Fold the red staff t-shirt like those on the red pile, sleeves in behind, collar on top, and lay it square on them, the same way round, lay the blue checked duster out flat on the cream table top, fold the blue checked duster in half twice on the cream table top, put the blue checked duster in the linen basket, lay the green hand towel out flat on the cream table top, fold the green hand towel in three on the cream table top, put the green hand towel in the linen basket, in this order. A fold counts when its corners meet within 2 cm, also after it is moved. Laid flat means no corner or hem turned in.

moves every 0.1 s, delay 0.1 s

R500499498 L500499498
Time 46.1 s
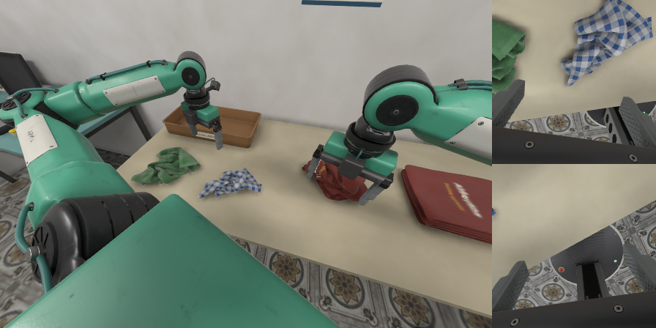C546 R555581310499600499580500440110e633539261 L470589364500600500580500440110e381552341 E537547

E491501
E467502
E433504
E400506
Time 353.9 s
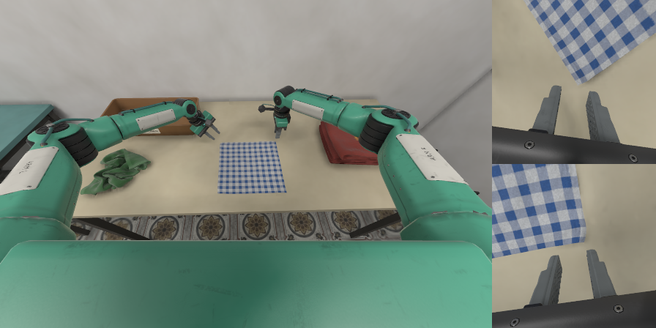C555 R542655406500600500496500600030e596576332 L466652404542589517437542434030e389578322 E500555

R501501499 L504502501494485506500
R500501499 L504503499494485506500
R500501499 L503502500494486506500
R500501498 L504503499494486506500
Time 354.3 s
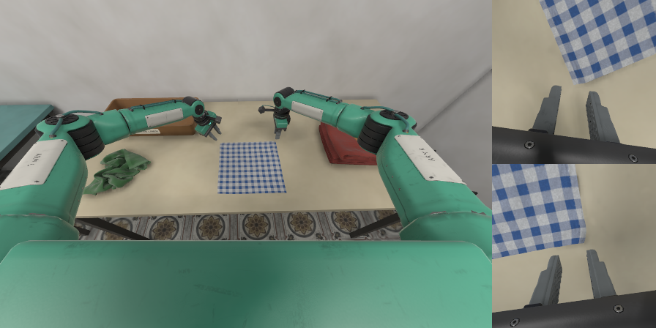C555 R542656406500600500496500600030e595577332 L467655404530594516451530418030e395575325 E500555

R500501498 L504503499494485506500
R500501499 L504503499494485506500
R500501499 L504502499494486506500
R500502499 L504502499494486506500e523496510
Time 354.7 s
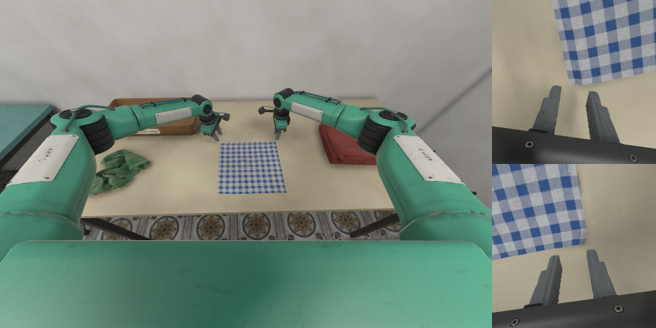C555 R542657406500600500496500600030e595578332 L469656405518598513468518407030e402574329 E500555

R500502499 L504502499494486506500
R500501499 L504502499494486506500
R500501499 L503502498495486506500
R500501498 L503501498495487505500
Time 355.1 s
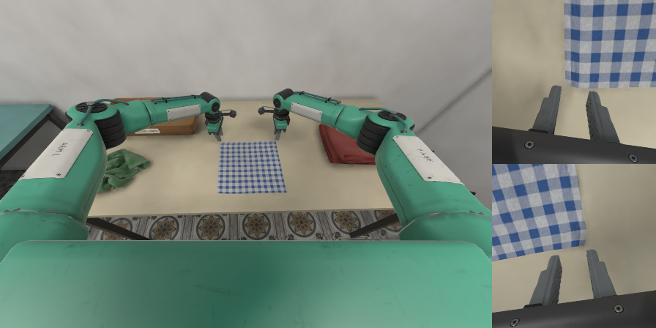C555 R542658406500600500496500600030e594578332 L470657405507600506488507401030e410572333 E500555

R500500498 L503500498496490504500
R501500499 L502500499497493503500
R500500499 L501500499
hold
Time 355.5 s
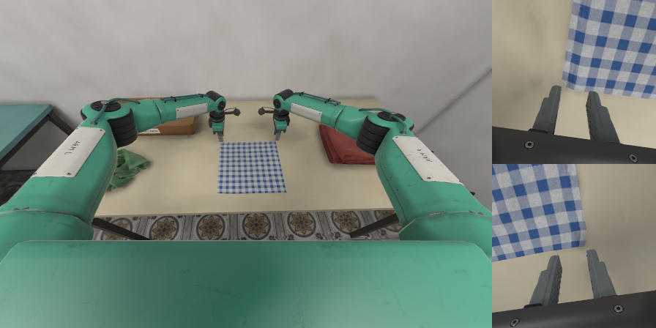C555 R542658406500600500496500600030e594578332 L472658405500600500503500400030e417572334 E500555

L500499498500500500500
hold
L500500499
R500503499 L500504499
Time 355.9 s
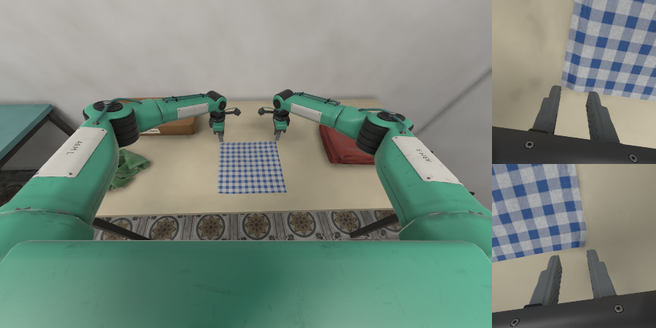C555 R542658406500600500496500600030e594578332 L472658405500600500504500400030e417572335 E500555

R500508499 L500508499
R499514499 L500513500
R499517500 L500517500
R499518501 L499518500
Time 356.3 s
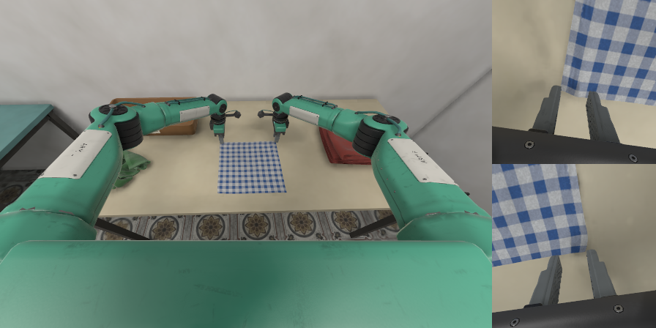C555 R541663406500600500496500600030e593581332 L472663405500600500504500400030e419575334 E500555

R499517500 L499517500
R499513500 L500514499
R500509500 L500509499
L500504499
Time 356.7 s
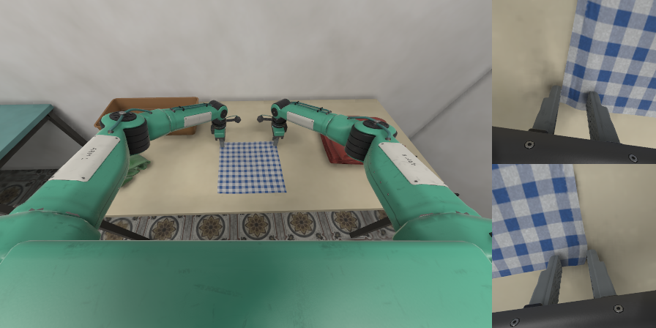C555 R541670407500600500496500600030e589585332 L472670405500600500504500400030e422580334 E500555

hold
hold
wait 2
R500500499500500500497 L499501499500500500497
hold
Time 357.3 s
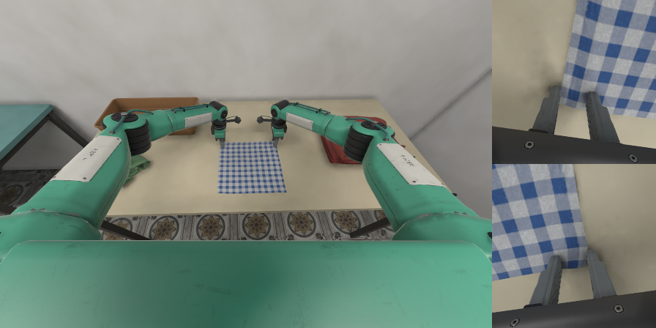C555 R541671407500600500496500600030e588586332 L472671406500600500504500400030e422580334 E500555

R500500498500500500497 L500501499500500500497
hold
R500500499500500500497 L500501498500500500497
Le506499501
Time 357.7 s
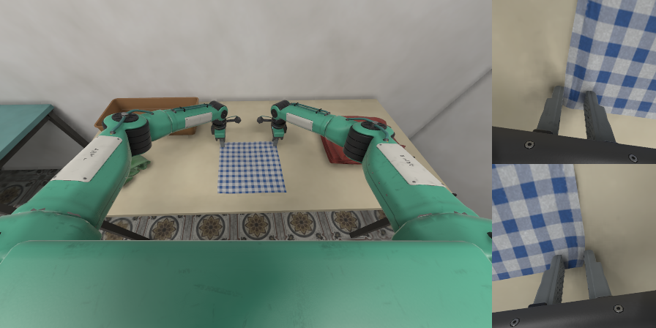C555 R541671407500600500496500600021e588586332 L472671406500600500504500400022e423581334 E500555

R500500499500500500497 L499501499500500500497
hold
R500500499500500500497 L499501498500500500497
hold
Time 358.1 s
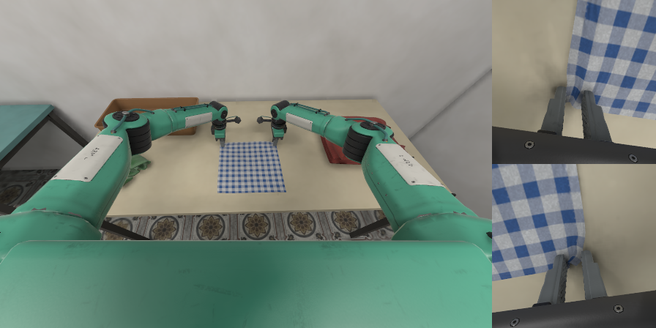C555 R541672407500600500496500600016e588586332 L472671406500600500504500400016e423580334 E500555

R500500499500500500497 L500501498500500500497
hold
R500500499501500500497 L499501498500500500497
hold
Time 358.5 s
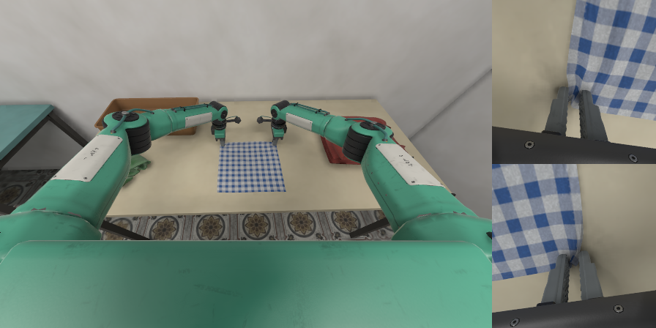C555 R541672407500600500496500600010e588586332 L472671406500600500504500400011e423580334 E500555

R500500499500500500497 L499501498500500501497
hold
R500500499500500500497 L499501499500500500497
R500499498 L500500498
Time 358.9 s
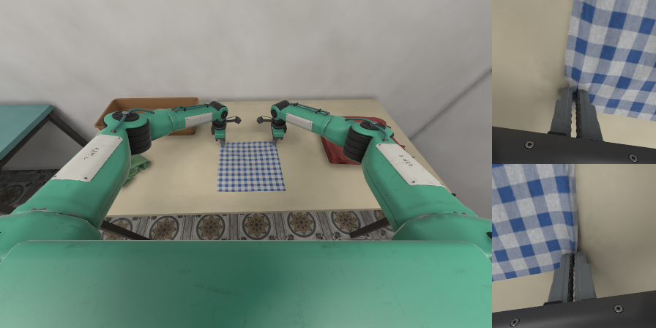C555 R541672407500600500496500600002e588586332 L472671406500600500504500400002e423580334 E500555

R500494497 L500495496
R500487495 L500489494
R500479493 L500481493500500500497
R501476490500501500504e511488501 L501476491
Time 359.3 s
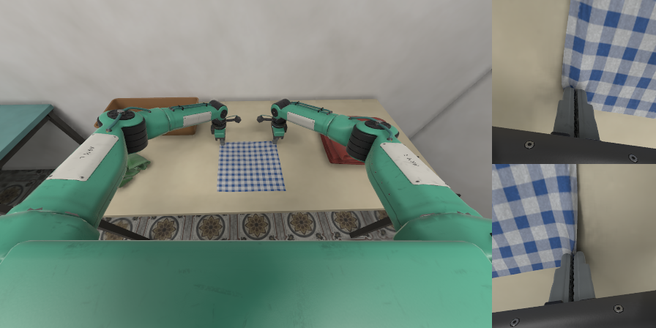C555 R541668406500600500496500600002e590585331 L472668404500600500504500400002e421578334 E500555

R501477486501501500500e516486499 L501477487502500500500
R501480483503500500500 L501480482503500500504
R501482480504500500500 L501482480504500500500
R501482479504500501500 L501483479504500500500
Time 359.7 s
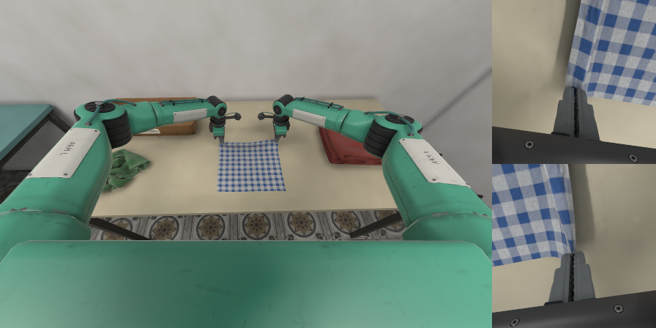C555 R541659400500600503496497600003e599579330 L472659398500600503504503400002e413572333 E500555

R501483478504500501500 L501483479504500500500
R501484479504500500500 L502484479504500501500e487486497
R501488478505500500500 L501488478506500501500
R501493477507500500500 L501492476508500501500
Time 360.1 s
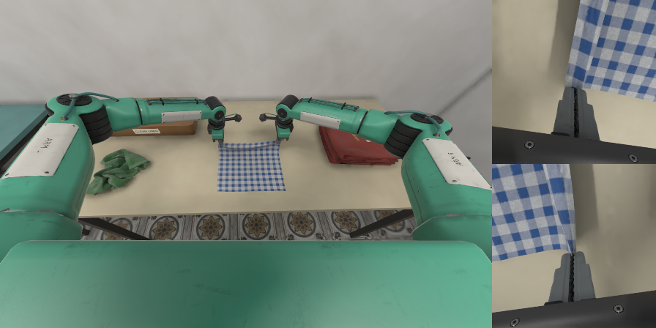C555 R542652392499599510497490599003e610575327 L473652390499599510504510401002e404566332 E500555

R501495475509500501500 L501494476508500500500
R501494475509500501500e519496489 L502494475508501500500
R501494475509500501500 L502494475509501500500
R501495475509500500500 L501495476509500501500
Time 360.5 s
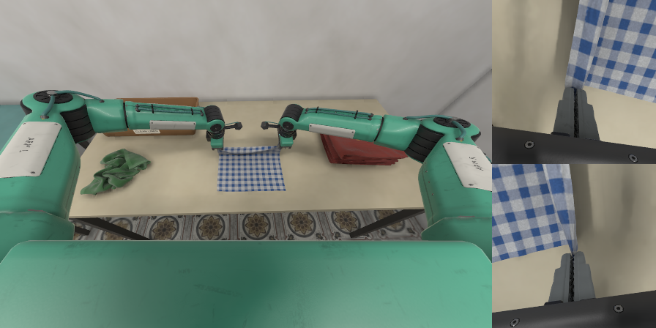C555 R542650381498597523497477597003e620574322 L474650379499597523503523403002e397562329 E500555

R501499475509500500500 L501499476509500501500
R501502477509500500500 L501502477510500501500
R502505477510500500500 L501505476510500501500e497505498
R501506477511500501500 L501506476510500501500e500507499
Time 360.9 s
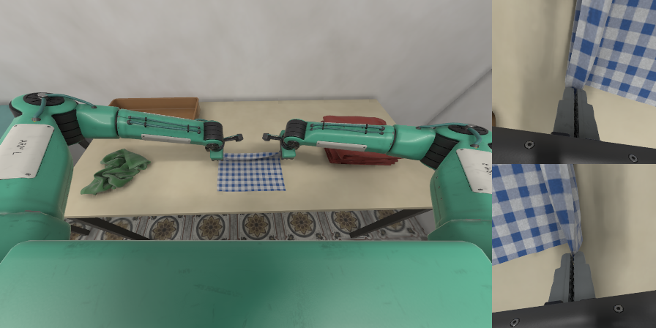C555 R543650371498593536497464593003e627574316 L474650370498593537503537407002e393562327 E500555

R501507476511500501500 L502506477511500501500e500510499
R501507477511500500500 L501507477511500501500e501513499
R501509478511499500500 L501510478511500501500e502517499
R501511479511500500500 L501511479511500501500e504520499
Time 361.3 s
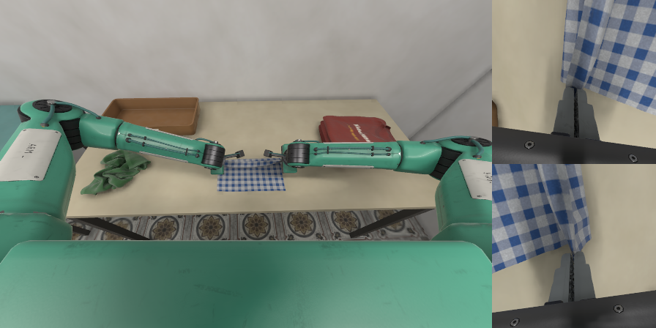C555 R543653363497587549497451587003e631579311 L475653361496587549503549413002e392566326 E500555

R501512482511500501500 L501512481511500500500e505520499
R500512484510500501500 L501512484510500500500
R500509487508500500500 L501509487508500501500
R501507490506500500500 L501507490506500501500
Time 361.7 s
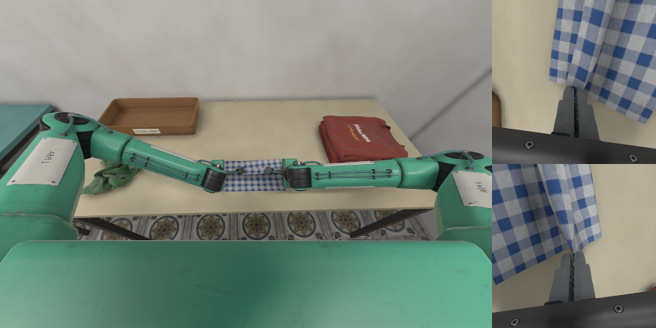C555 R544658354496577563498437577003e634586306 L475658353496577563502563423002e394574326 E500555

R500504494 L500503495504500500500
R500500498502500500500
R499499499501500500500 L499499499
hold
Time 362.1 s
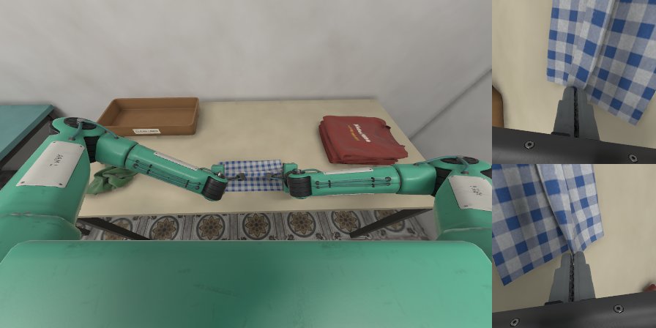C555 R544660353496574567498433574003e634589304 L475660351496574567502567426002e395578326 E500555

R500499499
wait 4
R500501497501500500500 L500501497501500500500
R500503494503500500500 L500504494503500500500
R500506490505500499500 L500506490505501500500
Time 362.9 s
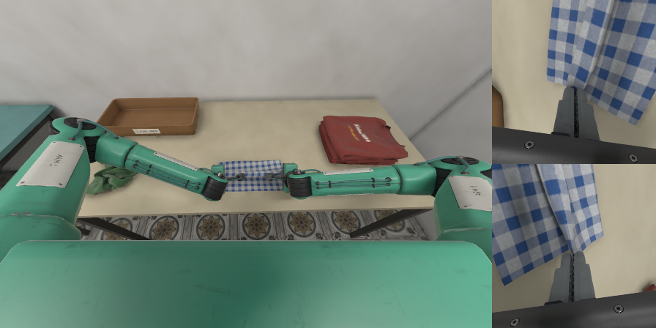C555 R544660352496574567498433574003e634589304 L475660351496574567502567426002e395578326 E500555

R500507489505500499500 L500507488506501499500
R500508488505501499500 L500508488506500499500
R500508488505501499500e497509498 L499508488505500499500
R499507487504500500500 L499507489
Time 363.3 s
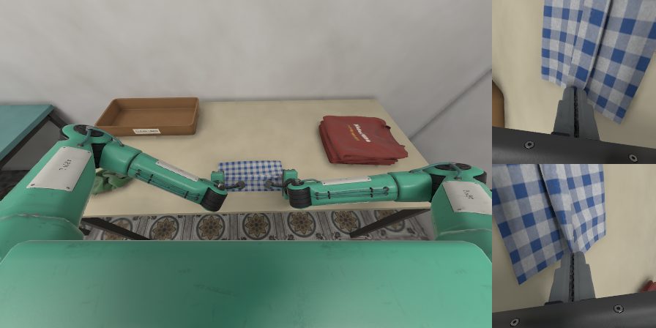C555 R544663348497569572498428569003e634594302 L475663347497569573503573431002e396584324 E500555

R499505488 L500506488
R500504489 L500504490
R500503492 L500502492e503501501
hold
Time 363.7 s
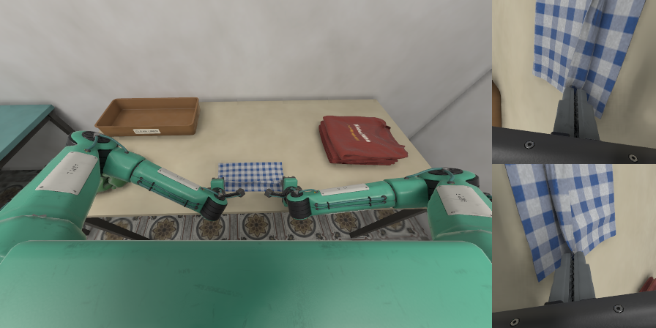C555 R544666344497567574498426567003e633597301 L475666342497567574503574433002e397588323 E500555

R499500498
L499500499
hold
hold
hold
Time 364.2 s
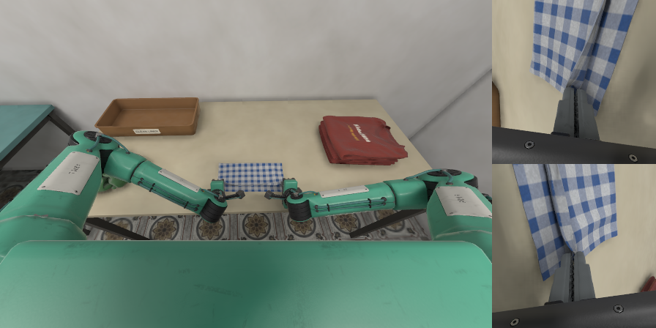C555 R544667343497567574498426567003e633598300 L475667341497567574503574433002e398588324 E500555

hold
R499499499
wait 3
R500496499
R500493498
R500490497
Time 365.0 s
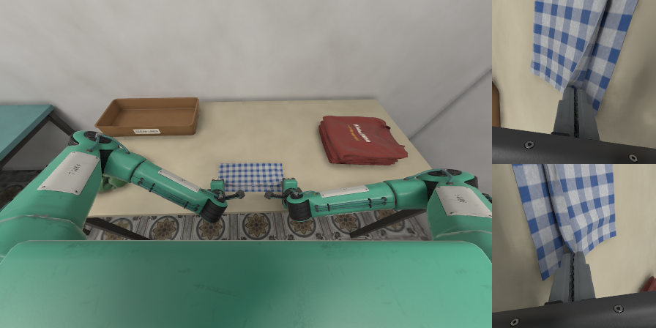C555 R544666342497567574498426567003e633597300 L475667341497567574503574433002e398588324 E500555

R500489497
R500490497
R500492496
R500499496
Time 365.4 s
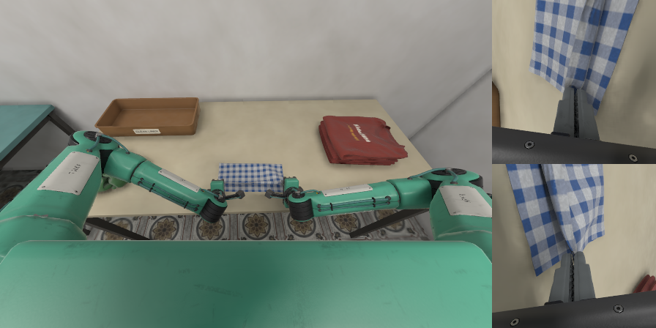C555 R544662341497567574498426567003e634596300 L475667341497567574503574433002e398588324 E500555

R500506495
R500509495
R500509497
R500508498
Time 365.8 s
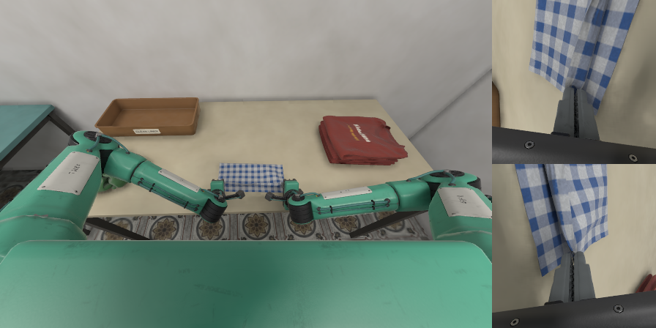C555 R544665340497567574498426567003e634597299 L475667341497567574503574433002e398588324 E500555

R500505498
R500502499
hold
hold
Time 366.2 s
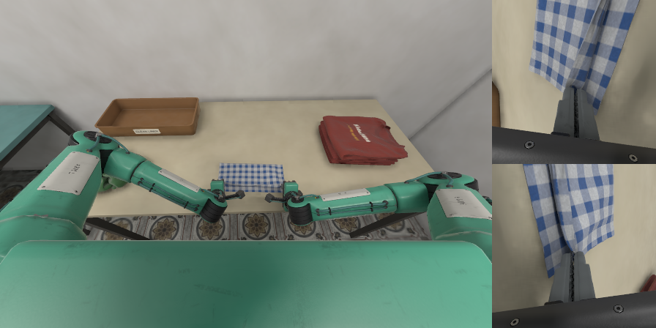C555 R544667340497567574498426567003e634599299 L475667341497567574503574433002e398588324 E500555

R499499499
hold
R500499499500500500520 L500499499500500500520
R500498499e499497504 L500498497
R500497498 L501498496
L500498497
hold
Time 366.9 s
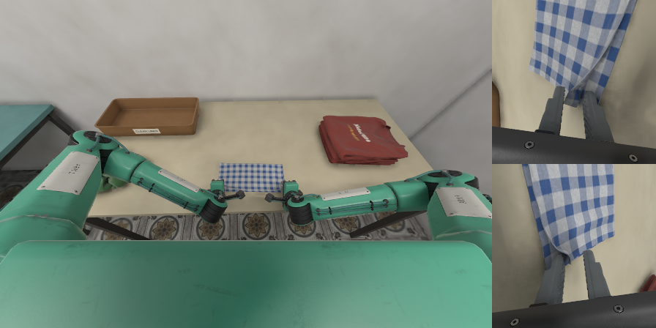C555 R544666339497567574498426567023e634598300 L476666341497567574503574433022e398588324 E500555

hold
hold
hold
R499500500496500500500 L500500499496500500500
R500500500491500499500 L499500500492500500500
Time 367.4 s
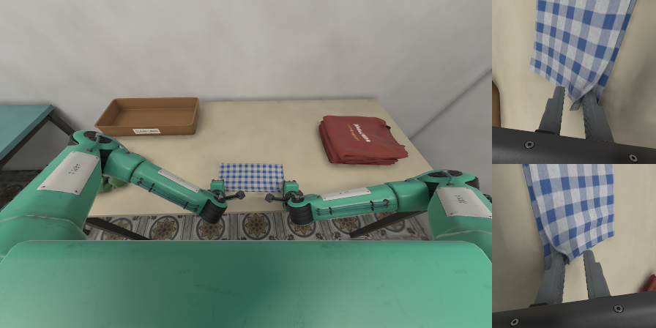C555 R544666339497567574498426567023e634598300 L475666340497568574503574432022e398588324 E500555

R501500501487500499500 L499500501488500500500
R501500501485500499500 L498500500484500499500
R500501500483500500500 L499500500483500499500e492480502
R500500500483500500500 L499500500483500499500
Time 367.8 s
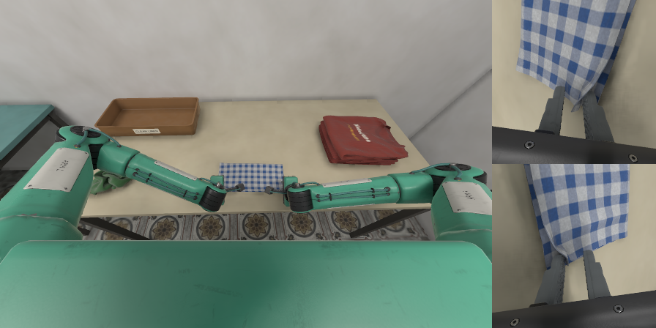C555 R545667340498581559497441581023e634593302 L475666341497581559503559419022e395583324 E500555

R501501500483500499500 L499500500483500499500
R501502499482500499500 L499501499482500499500
R500501499482500500500 L499502499482500499500
R499502499483500500500 L500502498483500499500
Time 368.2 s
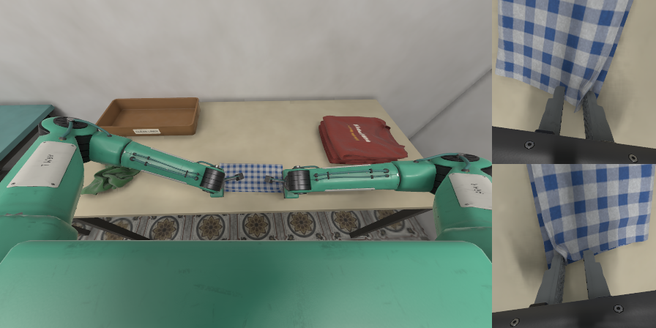C555 R545668340499593536496464593023e633588306 L475667341499593536504536407022e392576324 E500555

R499503498483501499500e492490513 L500502498483500500500
R500502498483500499500 L500502498483500500500
R500502498483500499500 L499502498483500499500
R500501496485500500500 L500502496485500499500e503495503
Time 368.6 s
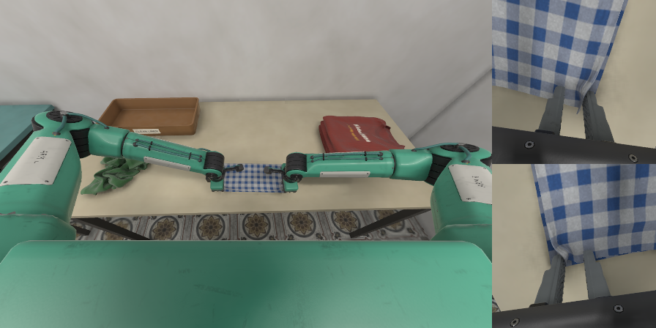C555 R545669340500599511496489599023e631584310 L475669340499599511504511401022e393573325 E500555

R499500490491500500500 L500501490491500499500
R500501484 L500500484
R500501481 L499500481
R500500481 L499501481
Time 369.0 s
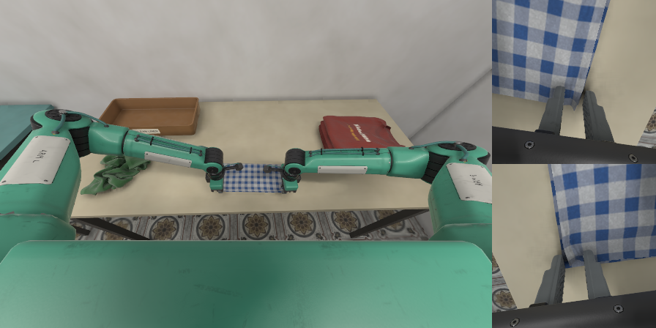C555 R545670335500600500496500600023e630583311 L475669336500600500504500400022e393572325 E500555

R499501482 L500501482
R499500483 L500500483
R500497485 L500497485
R500492487 L500493487
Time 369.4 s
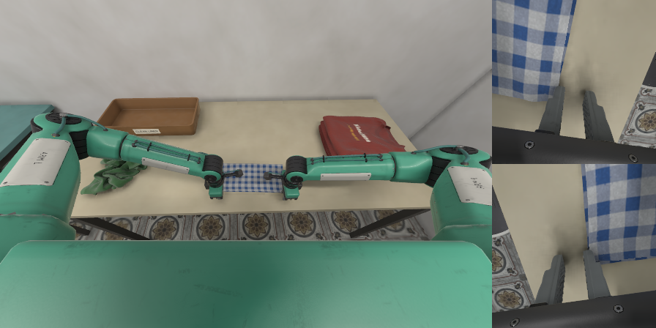C555 R545670328500600500496500600023e631585309 L475669329500600500504500400022e392573324 E500555

R500488491 L500488491
R499484494 L499484494
R499484495 L500484495
R500485496 L500485496
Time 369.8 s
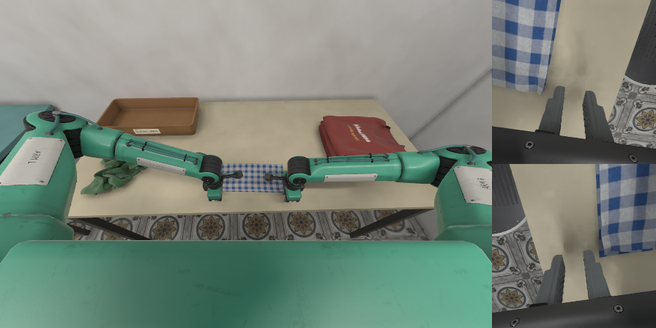C555 R545665325500600500496500600023e633583308 L475664325500600500504500400022e390572324 E500555

R500488496 L500488497
R500491497e499493503 L500491497
R500495498 L500495497
hold
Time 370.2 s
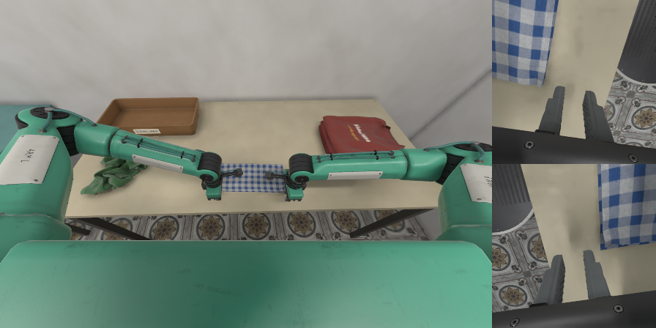C555 R545660324500600500496500600023e634581309 L475660324500600500504500400022e389569324 E500555

hold
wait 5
R500498500500504500515 L504497504500504500515e508494505
R500496500500509500500 L509495509500508500500
R501495501500513500500 L514492514500512500500
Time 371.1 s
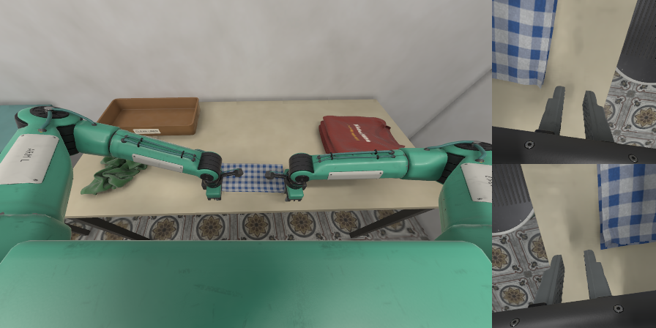C555 R545660324500600500498500600035e634580309 L476659325500600500501500400025e390568325 E500555

R501494501500515500500 L516491516500515500500
R501493501500517500500 L517489518500517500500
R501492500500517500500 L517489518500517500500
R501492500500517500500 L517489518500517500500
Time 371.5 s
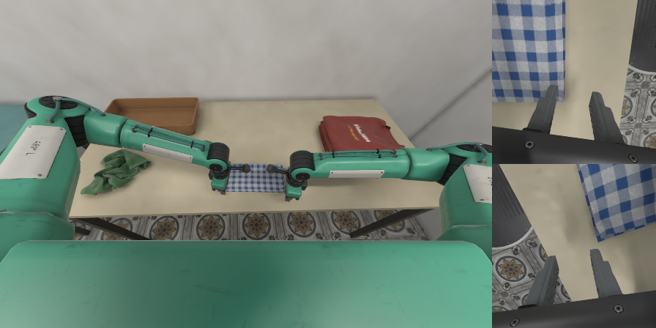C555 R545658324500600500520500598038e634581308 L482656332500600500480500402037e397564329 E500555

R501493501500517500500 L517489519501517500500
R501493501500517500500 L518490519501517500500
R500493501501517500500 L518490518500517500500
R500493501501516500500 L517490518500517500500
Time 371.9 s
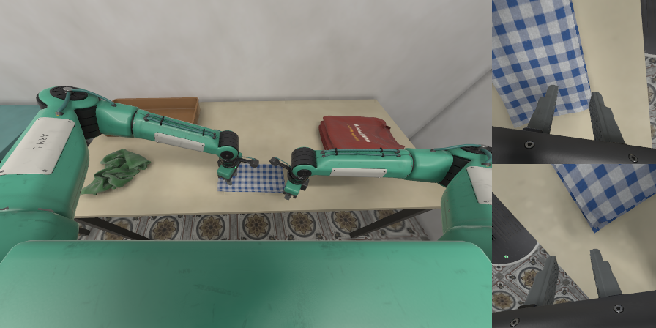C555 R546655325500600500542500591038e635581306 L489652339500600500459500409037e404561332 E500555

R501493501500516500500 L517489518500517500500
R501493501500517500500 L517490518500517500500e518494506
R500495502500517501500 L518492517500516500500e520496506
R499498504501517502500 L524498514498516499500e527501507
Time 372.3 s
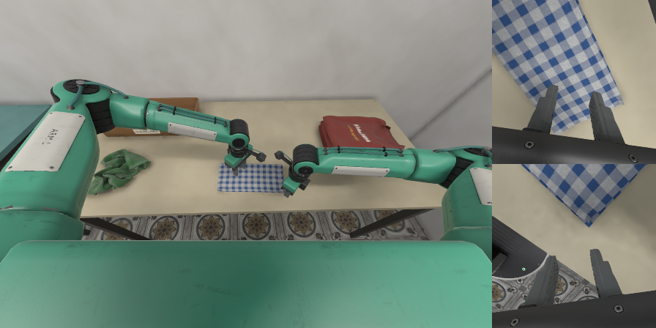C555 R546653326500600500565500576038e636582306 L497648349499600500434499424037e412559335 E500555

R499502506502516502500 L530505511497516500500e532508507
R498504507503516503500e501503498 L532508510497516500500
R498505507503516503500 L533509509496516500500
R498505507503516503500 L532508509496516500500
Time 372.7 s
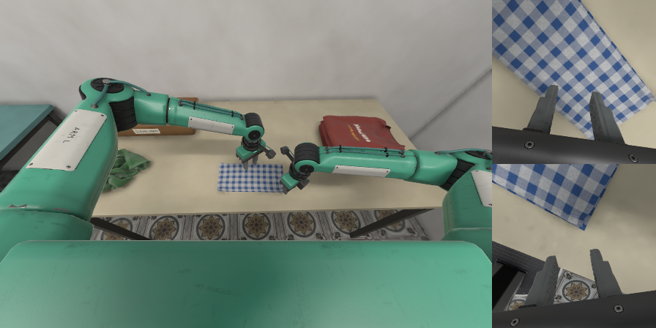C555 R546653328497600503582501557038e637583304 L509649354499600496418497443037e425561338 E500555

R497505507503517503500 L532508509496516500500
R497504508504517503500 L532508510496516500500
R497504507503516503500 L531508509496516500500
R498504507503516503500 L531508509497516500500e543512495
